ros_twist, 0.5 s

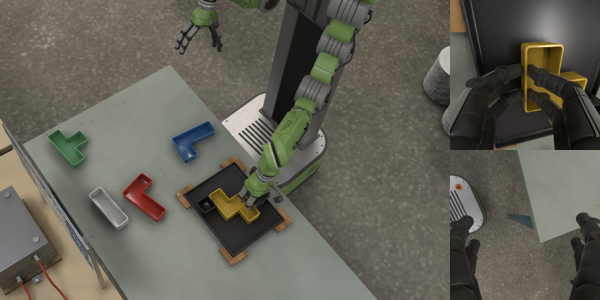R 340 -171 992, 37 21 -91, 90 -31 30, 126, tips 18 -74 147, 18 74 147, -18 74 147, -18 -74 147. L 570 352 889, 24 -2 -97, 97 -9 24, 0, tips 18 6 146, 18 -8 146, -18 -8 146, -18 7 146. Base. Camera 1223 781 2512, -38 -33 -86, -74 67 7

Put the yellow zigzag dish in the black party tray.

right_twist: {linear: {x: 0.000, y: 0.000, z: 0.000}, angular: {x: 0.00, y: 0.00, z: 0.00}}
right_gripper: {position: 0.126}
right_thumb: {thumb_x: 0.000, thumb_y: 0.000, thumb_z: 0.000}
right_index: {index_x: 0.000, index_y: 0.000, index_z: 0.000}
right_middle: {middle_x: 0.000, middle_y: 0.000, middle_z: 0.000}
right_ring: {ring_x: 0.000, ring_y: 0.000, ring_z: 0.000}
left_twist: {linear: {x: 0.000, y: 0.000, z: 0.000}, angular: {x: 0.00, y: 0.00, z: 0.00}}
left_gripper: {position: 0.016}
left_thumb: {thumb_x: 0.000, thumb_y: 0.020, thumb_z: 0.001}
left_index: {index_x: 0.000, index_y: -0.018, index_z: 0.002}
left_middle: {middle_x: 0.000, middle_y: -0.018, middle_z: 0.002}
left_ring: {ring_x: 0.000, ring_y: 0.019, ring_z: 0.001}
cmd_vel: {linear: {x: 0.000, y: 0.000}, angular: {z: 0.000}}
